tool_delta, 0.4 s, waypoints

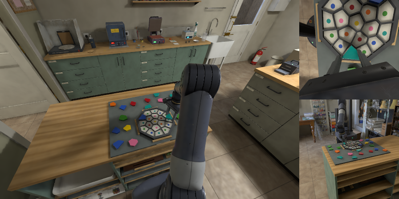R 144 614 518, -18 98 -13, -58 0 82, 53. Base. Camera 1532, 0 66 75, 100 0 0

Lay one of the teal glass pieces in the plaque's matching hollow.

R496496507501500499497 B500500500
